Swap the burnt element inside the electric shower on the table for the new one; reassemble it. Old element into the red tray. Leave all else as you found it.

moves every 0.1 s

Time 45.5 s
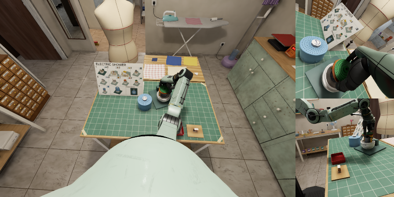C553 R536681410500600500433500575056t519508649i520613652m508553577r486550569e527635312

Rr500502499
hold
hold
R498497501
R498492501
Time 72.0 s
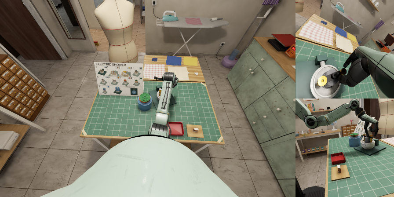C553 R544682414500600500550500587018t519531649i520583650m508553589r486548580e514644304

R500499500500498500500t500504500
Rt500504500i500496500
R500500500500497500500t500504500i500496500
R500500500500486500500t500504500i500496500
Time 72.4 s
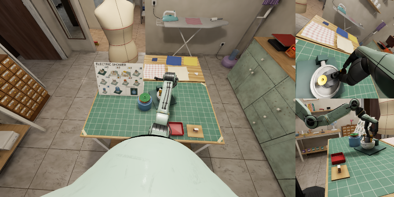C553 R544682414500600500544500590011t519535649i520579650m508553589r486548580e515644304

R500500500500473500500t500501500i501496500
R501500500500468501500t500498500i501496500
R501500500500467501500i501496500
R501500500500467501500i500496500
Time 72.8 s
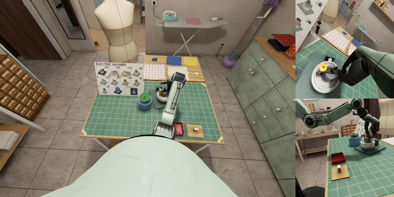C553 R544682414501600499497501600011t520534649i521575650m508553589r486548580e520643304

R501499501500467501500t500505499i500498499
R500499500500467501500t501510498i501493498m500500497r500501497
R500499499500469501500t501514496i502489496m500500496r500500496
R500498500500474501500
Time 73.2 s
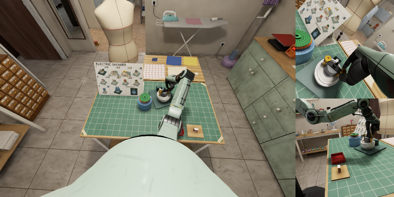C553 R544682414501600499451501587008t520537648i521574650m508553586r486549576e528636311

R500498500500479501500i502488497m500500496r500500497
R500497500500482501500t500512497m500500496r500500497
R500497500500482501500r500500497
R500497500500482500500m500500496r500501497
